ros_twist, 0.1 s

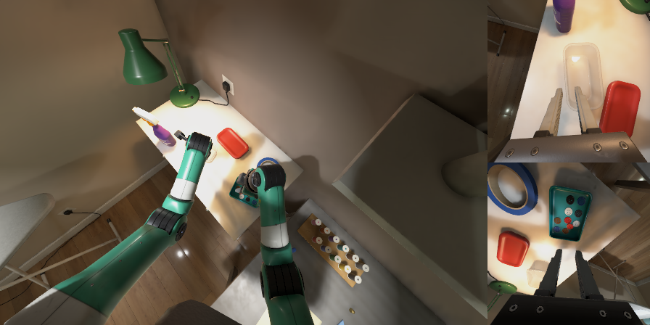R 375 91 128, -1 34 -94, -100 -5 -1, 26. L 437 314 91, 15 36 -92, 99 -10 12, 24. Base. Camera 251 22 737, 33 14 -93, 40 -92 0

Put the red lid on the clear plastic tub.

right_twist: {linear: {x: 0.000, y: -0.001, z: 0.000}, angular: {x: 0.09, y: 0.04, z: 0.00}}
right_gripper: {position: 0.026}
left_twist: {linear: {x: -0.064, y: 0.189, z: 0.039}, angular: {x: 0.14, y: 0.17, z: 0.36}}
left_gripper: {position: 0.028}
cmd_vel: {linear: {x: 0.000, y: 0.000}, angular: {z: 0.00}}
